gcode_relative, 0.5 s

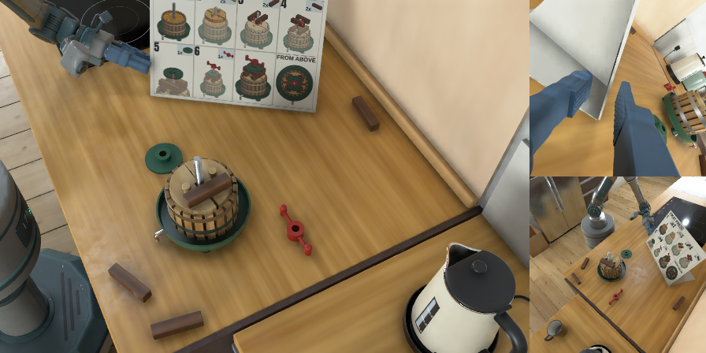R 533 201 78, 83 -45 -32, -26 -83 50, 32. Base. Camera 549 -942 1166, 14 56 -81, 97 -24 1

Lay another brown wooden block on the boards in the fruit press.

G91 G1 X-56.7 Y-4.7 Z6.9 A5.5 B9.4 C0.4 S32.0
